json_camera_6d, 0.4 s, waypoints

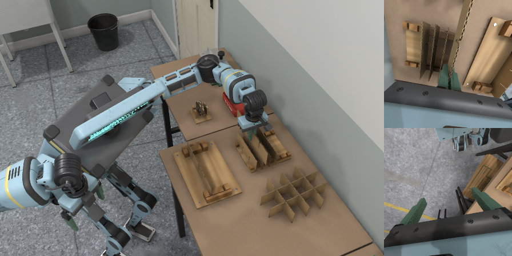R -314 251 1130, 4 67 74, 51 -65 56, 110. L 246 37 1551, 5 67 74, -93 30 -20, 3. Base. Camera 1323, -4 -67 -74
{"right": {"position": [-0.314, 0.251, 1.130], "rotation": [-0.861, -0.350, 0.369, 0.507, -0.654, 0.562], "gripper": 0.110}, "left": {"position": [0.246, 0.037, 1.551], "rotation": [0.360, 0.679, -0.639, -0.931, 0.302, -0.204], "gripper": 0.003}, "base": [0.000, 0.000, 0.000]}

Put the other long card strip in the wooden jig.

{"right": {"position": [-0.315, 0.251, 1.130], "rotation": [-0.861, -0.349, 0.369, 0.506, -0.654, 0.562], "gripper": 0.110}, "left": {"position": [0.100, 0.091, 1.522], "rotation": [0.361, 0.680, -0.638, -0.931, 0.297, -0.211], "gripper": 0.000}, "base": [0.000, 0.000, 0.000]}
